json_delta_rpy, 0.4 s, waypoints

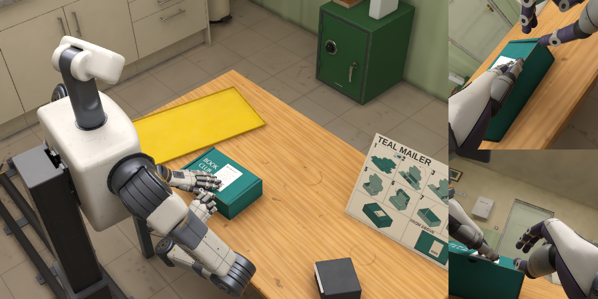R 348 4 123, 82 42 -39, 45 -5 89, 16, tips 15 32 124, 24 62 125, 6 63 125, -10 40 66, -22 39 60. L 345 111 45, 18 -5 -98, -92 33 -19, 30, tips 55 -104 75, 27 -143 98, 4 -154 101, -18 -144 97, -40 -123 86. Base. Camera -227 -1106 1500, 37 63 -68, 83 -56 -6

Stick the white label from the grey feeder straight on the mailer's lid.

{"right": {"position": {"x": 1.7, "y": -16.0, "z": 9.6}, "grip": 0.51, "thumb": {"thumb_x": 0.0, "thumb_y": -17.4, "thumb_z": 0.0}, "index": {"index_x": 0.0, "index_y": 15.8, "index_z": 0.0}, "middle": {"middle_x": 0.0, "middle_y": 16.3, "middle_z": 0.0}, "ring": {"ring_x": 0.0, "ring_y": 0.0, "ring_z": 0.1}, "little": {"little_x": 0.6, "little_y": 0.5, "little_z": -0.2}}, "left": {"position": {"x": -1.7, "y": 2.0, "z": 17.2}, "rotation": {"roll": 0.3, "pitch": 1.1, "yaw": 0.0}, "grip": 0.26, "thumb": {"thumb_x": 0.0, "thumb_y": 0.0, "thumb_z": 0.1}, "index": {"index_x": -0.7, "index_y": -0.2, "index_z": -1.6}, "middle": {"middle_x": 0.1, "middle_y": 6.2, "middle_z": 6.3}, "ring": {"ring_x": 0.5, "ring_y": -1.2, "ring_z": -0.5}, "little": {"little_x": 0.0, "little_y": 0.2, "little_z": -0.7}}, "base": {"forward": 0.0, "left": -0.1, "turn_left": 0.0}}
